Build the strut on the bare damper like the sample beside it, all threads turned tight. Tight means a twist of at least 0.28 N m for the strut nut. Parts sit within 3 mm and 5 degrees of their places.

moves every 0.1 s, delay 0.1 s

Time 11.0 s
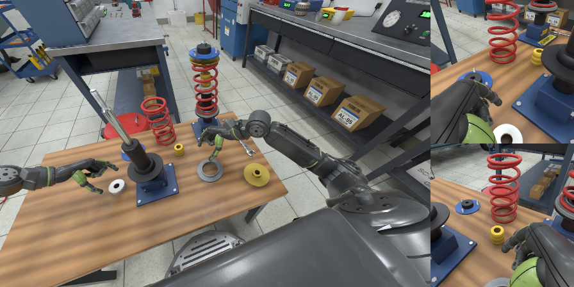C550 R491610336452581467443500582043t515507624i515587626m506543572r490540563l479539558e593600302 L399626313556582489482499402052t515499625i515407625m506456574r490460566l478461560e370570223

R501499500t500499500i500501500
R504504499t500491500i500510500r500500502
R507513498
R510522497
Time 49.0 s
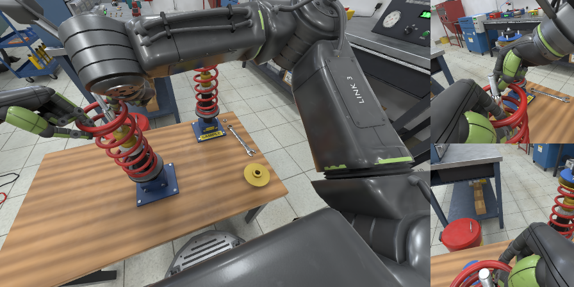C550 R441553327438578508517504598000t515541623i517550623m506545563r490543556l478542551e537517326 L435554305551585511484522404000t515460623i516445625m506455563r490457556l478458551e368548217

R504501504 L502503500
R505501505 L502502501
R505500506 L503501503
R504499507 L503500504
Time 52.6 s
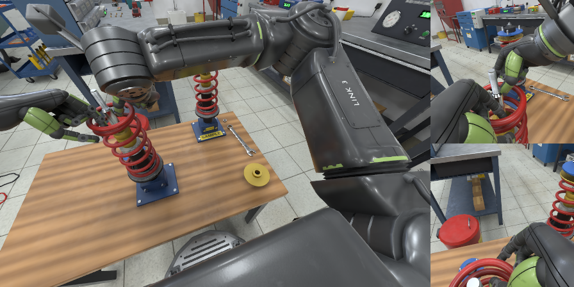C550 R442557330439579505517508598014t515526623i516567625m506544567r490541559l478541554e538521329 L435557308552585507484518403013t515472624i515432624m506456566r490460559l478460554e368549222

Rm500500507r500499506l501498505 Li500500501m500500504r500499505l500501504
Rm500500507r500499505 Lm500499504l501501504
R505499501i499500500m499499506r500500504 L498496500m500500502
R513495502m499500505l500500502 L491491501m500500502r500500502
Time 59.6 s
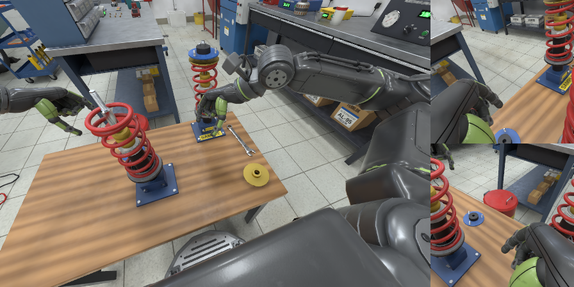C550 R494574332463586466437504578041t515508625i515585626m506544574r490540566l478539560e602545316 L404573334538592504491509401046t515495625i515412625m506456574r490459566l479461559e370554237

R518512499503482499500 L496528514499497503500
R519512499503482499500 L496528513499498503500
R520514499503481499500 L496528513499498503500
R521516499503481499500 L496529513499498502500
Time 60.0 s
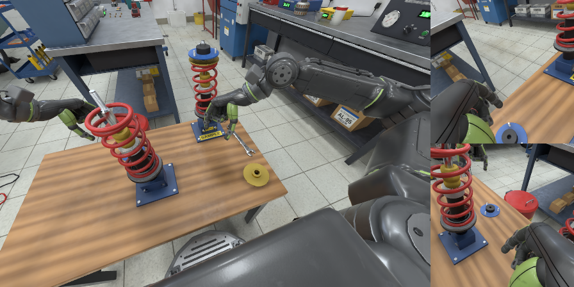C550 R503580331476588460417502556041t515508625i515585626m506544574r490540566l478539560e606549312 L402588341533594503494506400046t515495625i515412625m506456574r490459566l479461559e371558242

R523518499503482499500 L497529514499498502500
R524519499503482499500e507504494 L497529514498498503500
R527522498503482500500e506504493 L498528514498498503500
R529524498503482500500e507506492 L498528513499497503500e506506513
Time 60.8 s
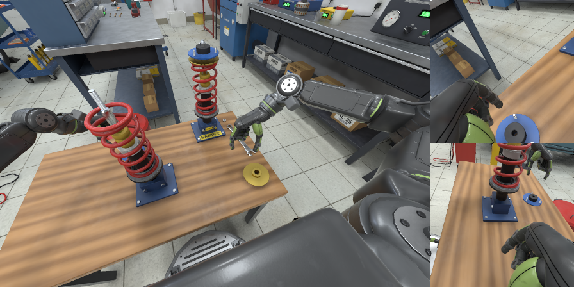C550 R526600330497591460400500509041t515508625i515585626m506544574r490540566l478539560e612554305 L399612352527596500500500400046t515495625i515412625m506456574r490459566l479461559e376565253

R533538497502490500500 L498524511500499501500
R529537496501494500500 L498520509500499501500
R520530497501497500500 L499514507
R512523498 L499510505
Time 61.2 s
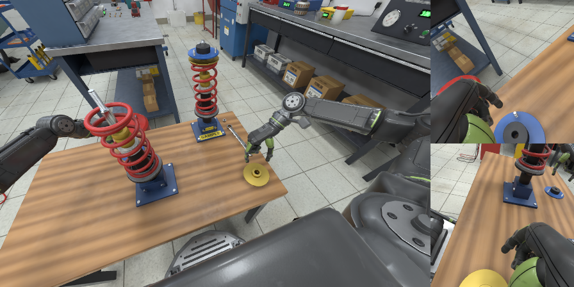C550 R542618329502592461400500493041t515508625i515585626m506544574r490540566l478539560e615557301 L398624358525597499501499400046t515495625i515412625m506456574r490459566l479461559e381570259

R505512499 L498505502
L499501500
hold
hold
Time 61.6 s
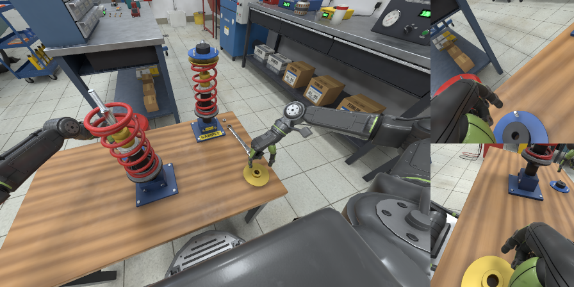C550 R544623329503592462400500493041t515508625i515585626m506544574r490540566l478539560e615558300 L397626359524597499502499400046t515495625i515412625m506456574r490459566l479461559e382571260

hold
hold
R499498499
L499499499
R499499499
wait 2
R500508499
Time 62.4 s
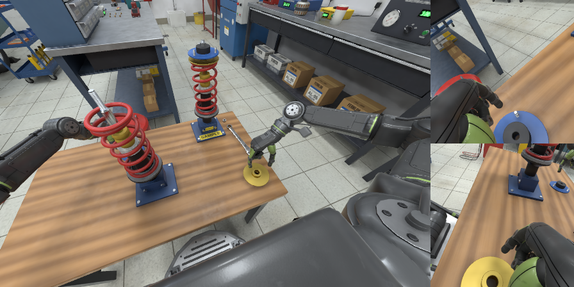C550 R544623329503593462400500492041t515508625i515585626m506544574r490540566l478539560e615558301 L397626359524597500502499400046t515495625i515412625m506456574r490459566l479461559e382571260

R500519500
R499527500
R499528500
R500523499
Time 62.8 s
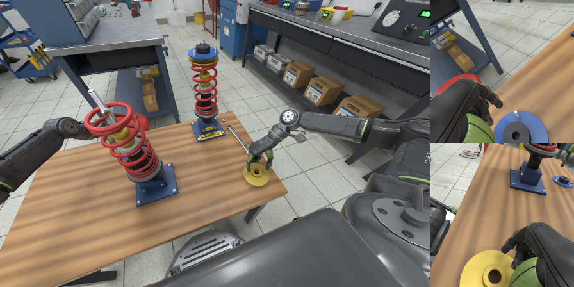C550 R543634329503592462400500493041t515508625i515585626m506544574r490540566l478539560e613561303 L397626359524597499502499400046t515495625i515412625m506456574r490459566l479461559e382571260

R500515499
R500507499
Re499497502
hold
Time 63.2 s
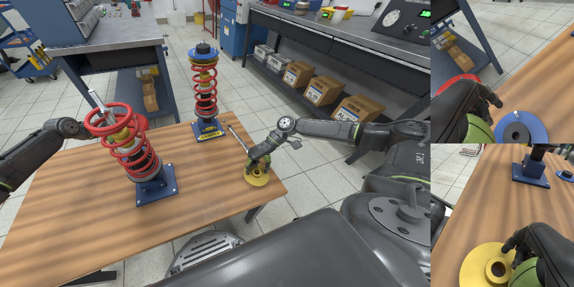C550 R543638329503592462400500493041t515508625i515585626m506544574r490540566l478539560e612563304 L397626359524597500502499400046t515495625i515412625m506456574r490459566l479461559e382571260

hold
Rt500505500i500495500
Rt500511500i500489500
Rt500511500i500489500
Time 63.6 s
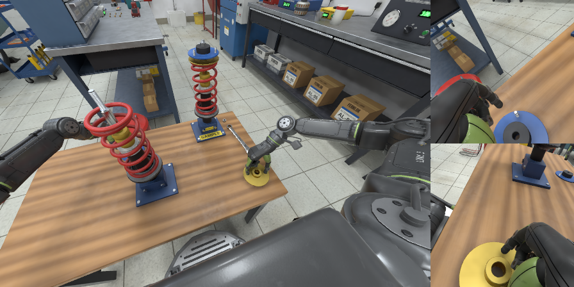C550 R543638329503592462400500493038t515511625i515582626m506544574r490540566l478539560e612562304 L397626359524597500502499400046t515495625i515412625m506456574r490459566l479461559e382571260

Rt500510500i500488500
Rt500509500i500494500
Rt500502500i500495500
Rt500503499i501493499m500500499l501500499
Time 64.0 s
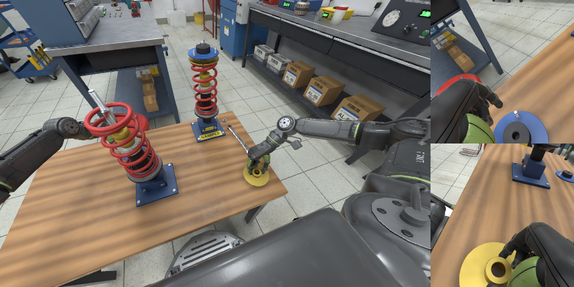C550 R543638329503593462400500493023t515520625i515572626m506544574r490540566l478539560e612562304 L397626359524597500502499400046t515495625i515412625m506456574r490459566l479461559e382571260

Rt501509498i502486497m500500497r500500497l501500497
R500498499t501513497i502484496
R497489499t500508498i501491497m500500497r500500497l501500497
R494478499t500506499i500493498m500500497r500500497l501500498
R488467499t501509498i501492498m500500497r500500497l500500498
R483459499t502511498i501490498m500500497r500500497l500500498
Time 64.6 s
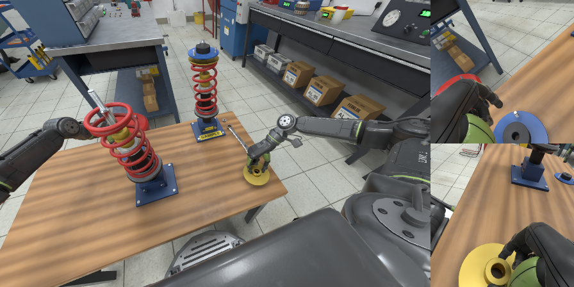C550 R542634329503593462400500493022t514519624i515570625m506544570r490540562l479539556e612561303 L397626359524597499502499400046t515495625i515412625m506456574r490459566l479461559e382571260

R478456498t501510498i501490498m500500497r500500497l500500498
R474454497500501500500t500508499i501491498m500500497l500501498
R477461497t499496502i499505502m500500507r500500506l500500505
R488480498i498511503
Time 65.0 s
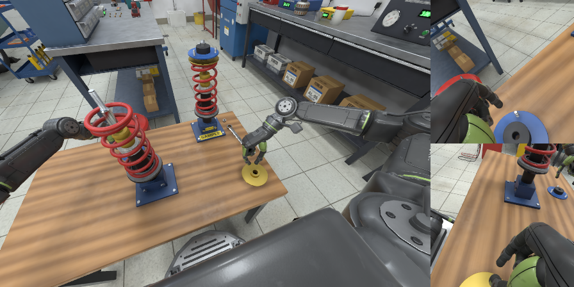C550 R533616329502593462400500493003t516533622i517557623m506544566r490540559l479540553e612558305 L397626359524597500502499400046t515495625i515412625m506456574r490459566l479461559e382571260

Rr499501505
Rr500500502
R503500499t500492500i500508500r500500501l500500501
R510504500t500482500i500518500r500500501
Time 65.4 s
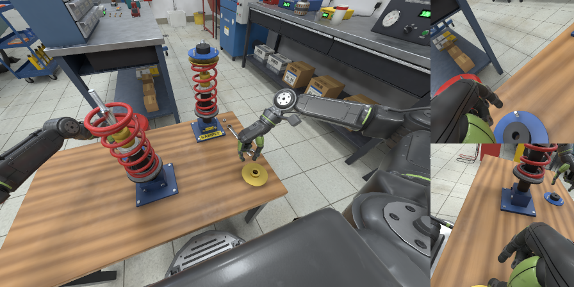C550 R530611328502593462400500493015t515526624i515568626m506544574r490540565l479539559e611557305 L397626359524597499502499400046t515495625i515412625m506456574r490459566l479461559e382571260

R518510501
R525517502500499500500
R525521502
R517522500
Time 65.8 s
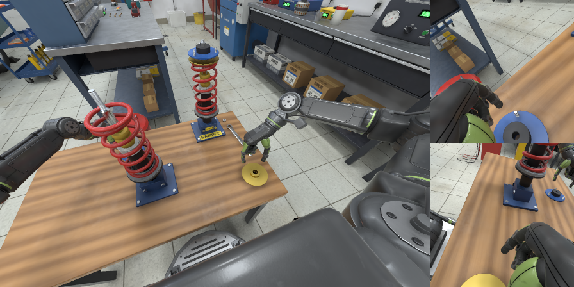C550 R537615329502593462400500493040t515510624i515585626m506544574r490540566l478539560e613557303 L397626359524597500502499400046t515495625i515412625m506456574r490459566l479461559e382571260

R508518500
R503510500
hold
hold
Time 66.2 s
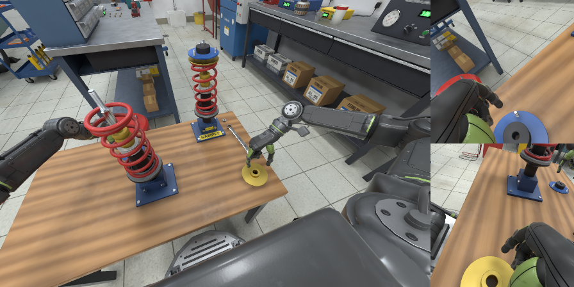C550 R542623330502592462400500493041t515508624i515585625m506544574r490540566l478539560e614559301 L397626359524597499502499400046t515495625i515412625m506456574r490459566l479461559e382571260

R499508499
R499518499
R499525498
R500527499
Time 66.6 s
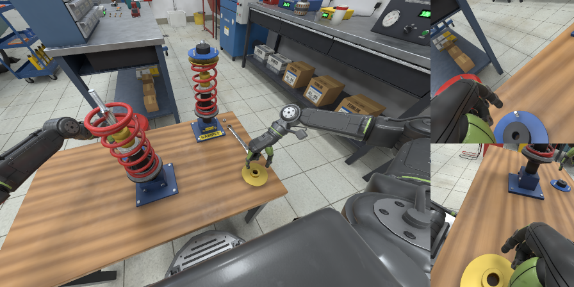C550 R542627330503593462400500492041t515508624i515585625m506544574r490540566l478539560e613560302 L397626359524597500502499400046t515495625i515412625m506456574r490459566l479461559e382571260

R499522499
R500515499
R500507499
hold
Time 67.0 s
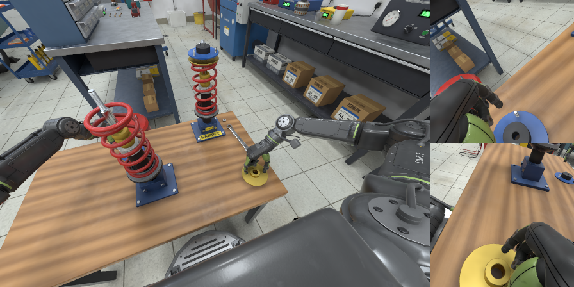C550 R542637329503592462400500492041t515508624i515585625m506544574r490540566l478539560e611563304 L397626359524597499502499400046t515495625i515412625m506456574r490459566l479461559e382571260

hold
Rt500507500i500494500
Rt500513500i500488500
Rt500512500i500488500
Rt500510500i500488500
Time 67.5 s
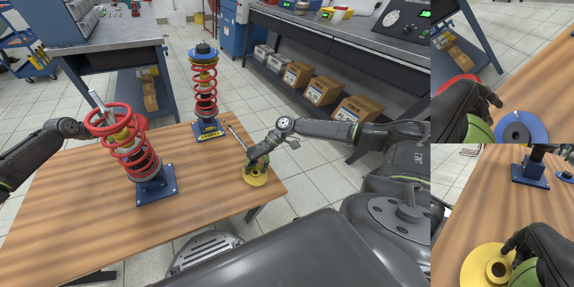C550 R542638329503593462400500493032t515514624i515579626m506544574r490540566l478539560e611563304 L397626359524597500502499400046t515495625i515412625m506456574r490459566l479461559e382571260

Rt500507500i500494500
Rt500498500i500498500
Rt501504499i501492498m500500499r500500499l500500499
Rt501511497i502486496m500500497r500500497l501500497
Rt501516496i502483495
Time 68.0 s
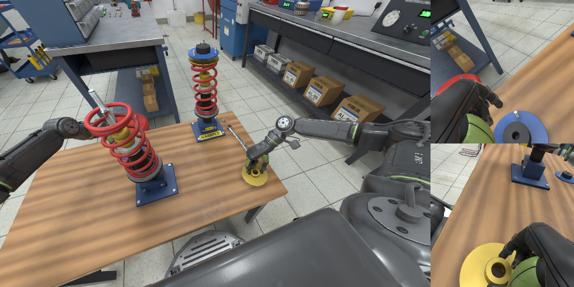C550 R542638329503593462400500493022t515520624i515570625m506544573r490540565l479539559e611563304 L397626359524597499502499400046t515495625i515412625m506456574r490459566l479461559e382571260

R500499499i502485496m500500497r500500497l501501497
Rt501518496i502483496m500500497r500500497l501500498
Rm500500497r500500497l500500498
Rm500500497r500500497l500500498
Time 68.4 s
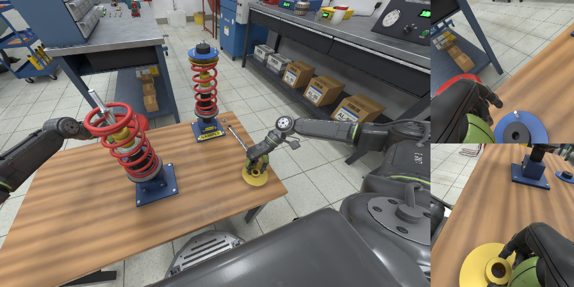C550 R542638329503593462400500493021t515521624i515570625m506544569r490540562l479540556e611563304 L397626359524597500502499400046t515495625i515412625m506456574r490459566l479461559e382571260

Rm500500497r500500497l500500498
hold
Rm500500497r500501498l500501498
hold
R499497499
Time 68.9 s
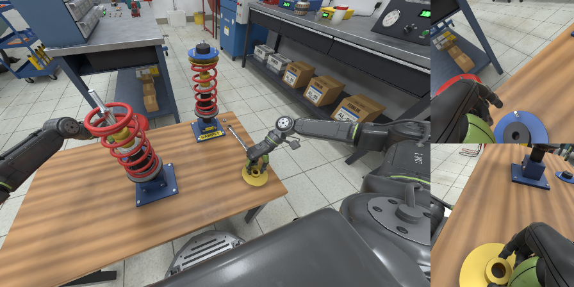C550 R542638329503593462400500493021t515521624i515570625m506544565r490540558l479540553e611563304 L397626359524597500502499400046t515495625i515412625m506456574r490459566l479461559e382571260

R497489499m500501498r500501499l500501499
R494478499
R488468499
R483459499t503517497r499501499e500490502
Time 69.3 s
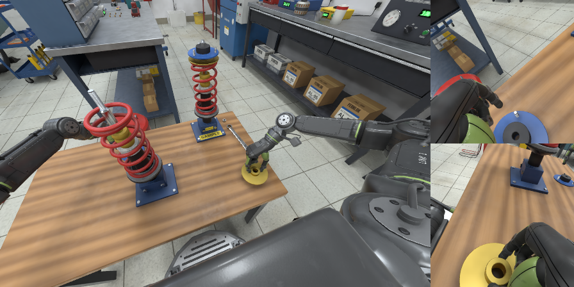C550 R540632329503593462400500492022t514521624i515570625m506545563r490541557l478542551e612562303 L397626359524597499502499400046t515495625i515412625m506456574r490459566l479461559e382571260

R478454498e498488505
R474451497e495490508
R472450496500501500500e493491510
R471450497e491491512
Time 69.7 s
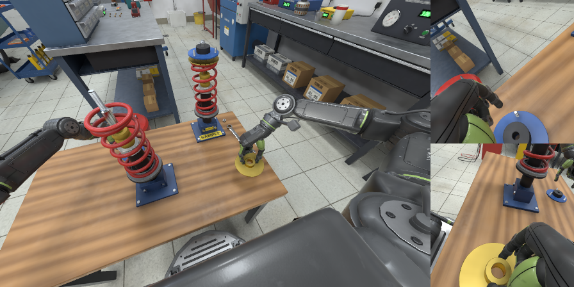C550 R529610328502593463400500493022t515521624i515570625m506545562r490542556l478542551e610557306 L397626359524597499502499400046t515495625i515412625m506456574r490459566l479461559e382571260

R470450497500502500500e489490514
R469450497e485489517
R470451497500502500500e483488518
R470452497500502501500e481487519
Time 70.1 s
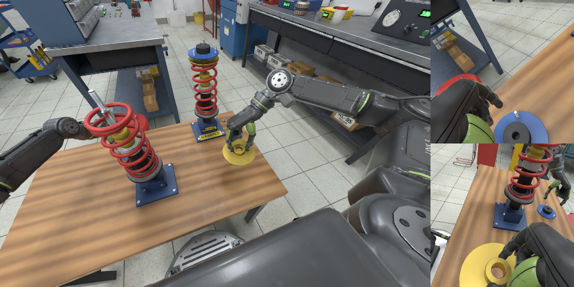C550 R516590327502593463400500495022t515521624i515570625m506545562r490542556l478542551e604552313 L397626359524597500502499400046t515495625i515412625m506456574r490459566l479461559e382571260

R470452496500503501500e478484518
R469452496500503500500e477482518
R469452496500503500500e474481518
R468452496500503500500e472479517
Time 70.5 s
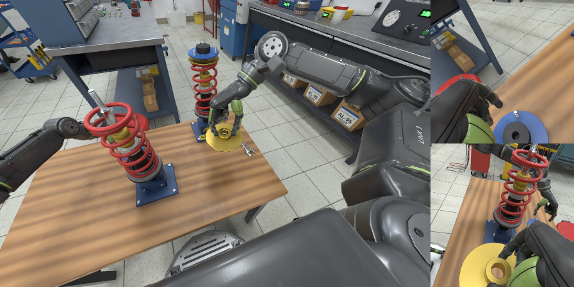C550 R504572326500593463400500499022t515521624i515570625m506545562r490542556l478542551e597547319 L397626359524597499502499400046t515495625i515412625m506456574r490459566l479461559e382571260

R468453496500503500500e470476515
R468453496500503500500e469476513
R468453496500504501500e468473510
R467455496500504501500
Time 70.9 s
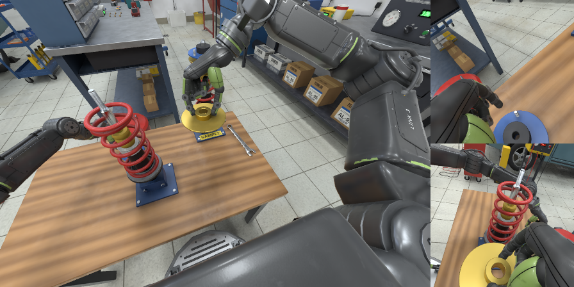C550 R491552324499593462400500503022t515521624i515570625m506545562r490542556l478542551e584537326 L397626359524597499502499400046t515495625i515412625m506456574r490459566l479461559e382571260

R465456496500504500500
R463458495500505500500
R460460495501505501500
R457464495501505501500e458473497
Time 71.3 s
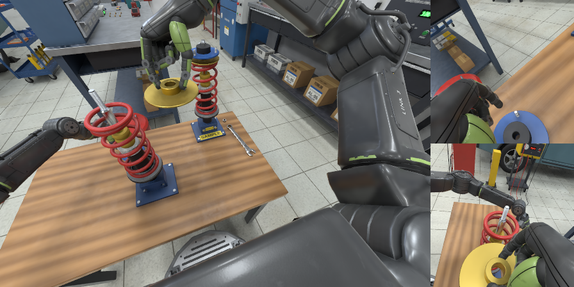C550 R475534323496593462400500510022t515521624i515570625m506545562r490542556l478542551e569525328 L397626359524597499502499400046t515495625i515412625m506456574r490459566l479461559e382571260

R454472494500505500500e456475494
R451480494500505500500e454480493
R450490494e454488493
R452499494500502501500e456494493
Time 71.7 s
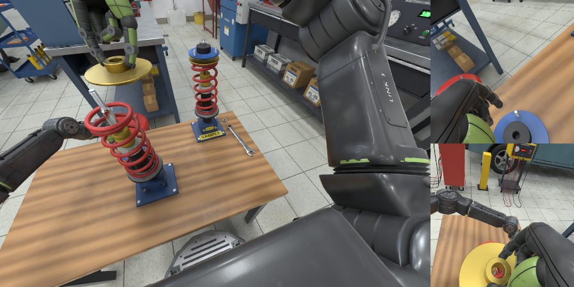C550 R454524320494593463401500516022t515521624i515570625m506545562r490542556l478542551e550515326 L397626359525597500502499400046t515495625i515412625m506456574r490459566l479461559e382571260

R463506495e467500495
R476507497
R490504499
hold
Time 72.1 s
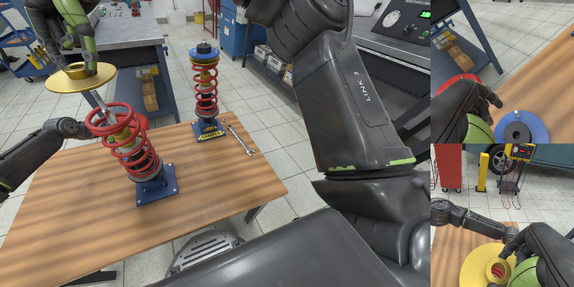C550 R439527319493592462402500517022t515521624i515570625m506545562r490542556l478542551e534514324 L398626359525597500502499400046t515495625i515412625m506456574r490459566l479461559e383571260

hold
hold
R501498499
hold
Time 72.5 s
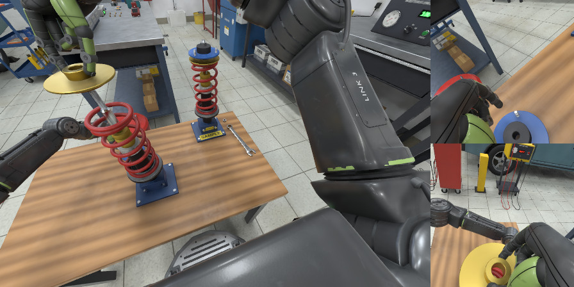C550 R439527319493592463402500517022t515521624i515570625m506545562r490542556l478542551e534514324 L398626359525597500501499400046t515495625i515412625m506456574r490459566l479461559e382571260

R502498499
R503498499
hold
hold
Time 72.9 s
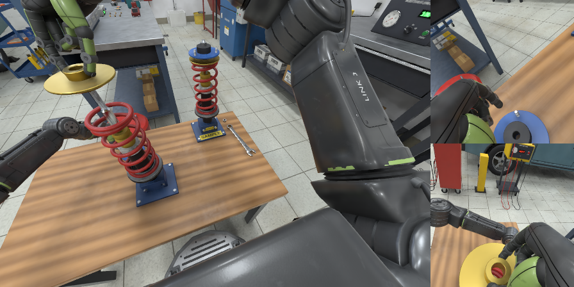C550 R439527319493592463402500517022t515521624i515570625m506545562r490542556l478542551e535514324 L398626359525597500502499400046t515495625i515412625m506456574r490459566l479461559e382571260

hold
R502506500500500499500
R501515501
R501520501500500499500
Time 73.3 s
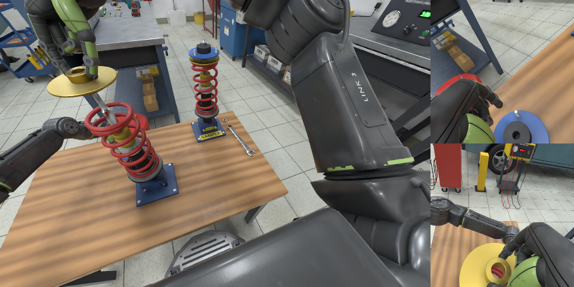C550 R439529319494592462402501517022t515521624i515570625m506545562r490542556l478542551e535514324 L398626359525597500502499400046t515495625i515412625m506456574r490459566l479461559e382571260

R502522500
R502522499
R501520499e503509505
R501516500e503506503
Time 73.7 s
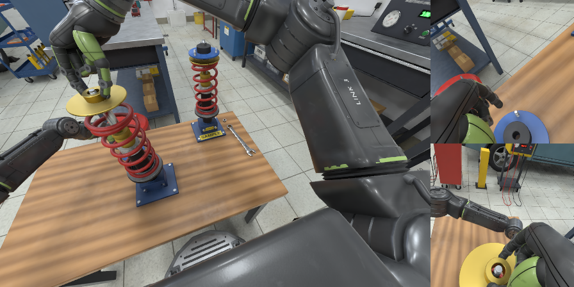C550 R439539319494593462402501517022t515521624i515570625m506545562r490542556l478542551e537519327 L398626359525597500502499400046t515495625i515412625m506456574r490459566l479461559e382571260

R501511500e502504502
R502509500
R502508500
R502508500t501518496r500501499
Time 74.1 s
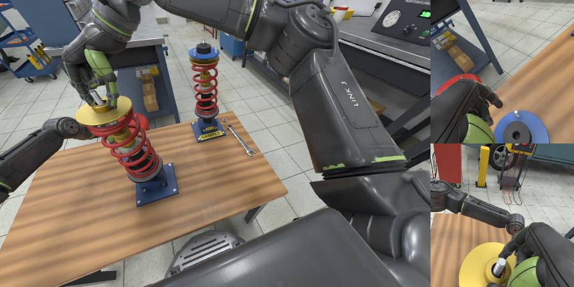C550 R439545320494593463402501518022t515521624i515570625m506545562r490542556l478542551e538521328 L398626359525597500502499400046t515495625i515412625m506456574r490459566l479461559e382571260

R501506500
R501502500
hold
R502498500
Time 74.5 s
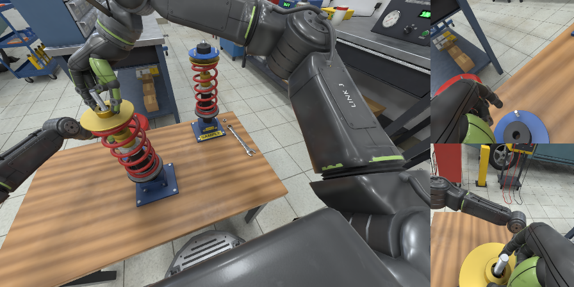C550 R439548320494593462402501518022t515521624i515570625m506545562r490543556l478542551e538523329 L398626359525597500502499400046t515495625i515412625m506456574r490459566l479461559e382571260

hold
R502499500t501513497i502487497 L501500500
Rt500505499i500496499 L501508500
Rt500499500i500501500 L502518499
Rt500497500i500503500 L502526499
R502497501t500495500i500505500 L501528500
